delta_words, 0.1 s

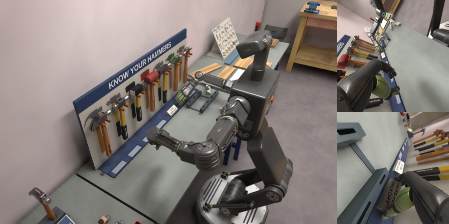R 85 1151 1592, -42 88 23, -52 -3 -85, 96, tips 15 -10 124, 21 104 125, 4 101 126, -13 98 121, -28 96 106. L -64 986 954, -29 94 18, -53 0 -84, 29, tips 15 -25 124, 24 -69 125, 6 -69 125, -9 -40 66, -21 -39 59. Base. Camera 1186, -1 62 78, 100 2 0

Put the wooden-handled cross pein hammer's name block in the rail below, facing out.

R down 4 near 1 tipaway 0 close 14t501530504i499483504m501490500r500500500l500502499 L right 0 close 1t500501500m500500500r500500500l500500500 B500500500
